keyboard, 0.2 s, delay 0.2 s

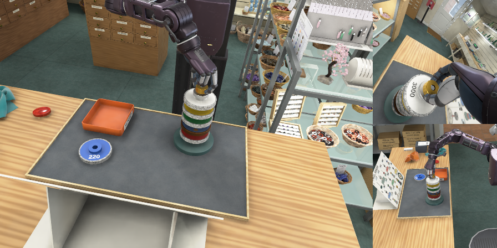R 88 424 652, 0 100 1, 84 1 -54, 29, tips 14 18 104, 20 60 105, 5 59 105, -8 33 51, -18 33 46. Base. Camera 661, 6 66 75, 100 -10 0

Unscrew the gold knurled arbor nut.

> q2 x15 thumb 0 -5 1 index 0 3 1 middle 0 2 1
